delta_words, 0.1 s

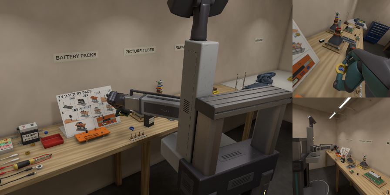R -158 673 1405, -24 93 29, 80 2 60, 12, tips 17 25 104, 17 72 105, 7 33 71, -8 29 65, -17 31 57. Base. Camera 1603, 1 35 94, 100 -2 0

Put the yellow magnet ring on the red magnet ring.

R right 29 up 20 away 44 tipaway 1 cw 6 close 12t501507498i501495498m500500500r500500499l501500500
